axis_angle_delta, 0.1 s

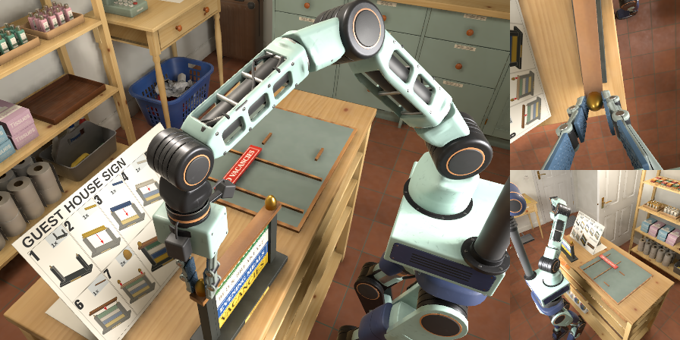R 371 460 217, -1 1 -100, -100 -7 1, 25. Base. Camera 91 802 860, 34 -67 -66, -90 -44 -1

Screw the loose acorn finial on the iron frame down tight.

position: -0.1 -0.3 -0.1; rotation: -0.03 0.00 -1.00 27.5; gripper: 1.4
base: 0.0 0.0 0.0
